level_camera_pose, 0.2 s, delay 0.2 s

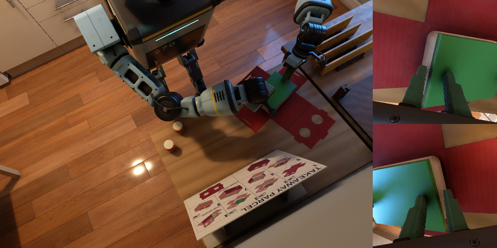R 201 977 498, 27 93 26, -67 37 -64, 24. L 308 977 606, -27 92 -27, -66 -38 -64, 25. Base. Camera 1038, -10 91 39, 99 11 0
R550744374527593526433537436024 L577744401473592473434462436025 B500500500

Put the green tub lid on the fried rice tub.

R550747374527593526433537436024 L577747402473593473434462435024
